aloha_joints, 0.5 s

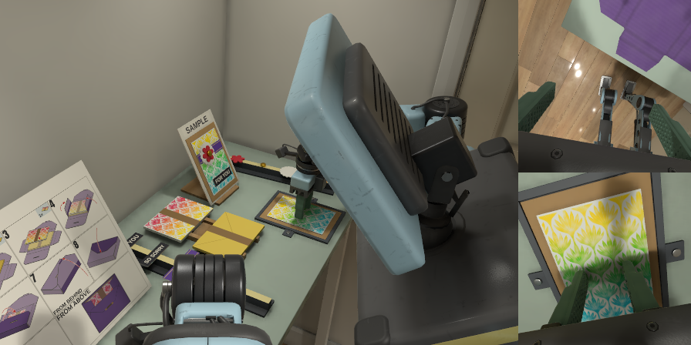R joints 110 108 -87 127 -92 80 36, 301 -510 26, 1 0 -100, -30 -95 0, 42. L joints 146 51 -87 126 115 -98 77, 382 202 208, 0 0 -100, 0 -100 0, 110. Torso joints 334. Base. Camera 299 577 795, 9 -84 -53, -99 -15 6
[2.540, 0.888, -1.521, 2.201, 2.001, -1.709, 1.352, 1.00, 1.917, 1.892, -1.518, 2.211, -1.613, 1.403, 0.629, 0.38, 0.334, 0.000, 0.000, 0.000]

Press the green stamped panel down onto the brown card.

[2.540, 0.887, -1.521, 2.200, 2.001, -1.709, 1.352, 1.00, 1.903, 1.887, -1.536, 2.208, -1.628, 1.376, 0.631, 0.38, 0.334, 0.000, 0.000, 0.000]
